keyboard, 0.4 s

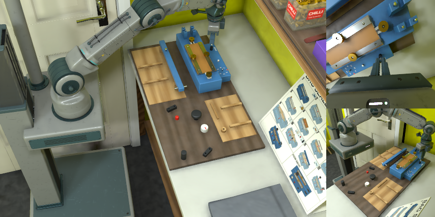R 211 1273 1485, 0 100 0, 13 0 99, 5. Camera 1383, 0 76 65, 100 0 0

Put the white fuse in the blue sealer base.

> d1 f3 s1 e2 x5
